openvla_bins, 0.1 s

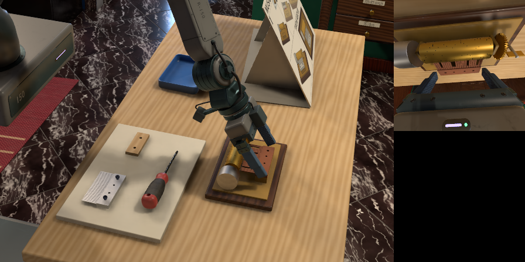R 148 53 1381, 51 77 38, 25 -55 79, 109. Base. Camera 898, 4 -81 -58

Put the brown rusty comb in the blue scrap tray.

128 128 128 128 128 128 252 128 128 128
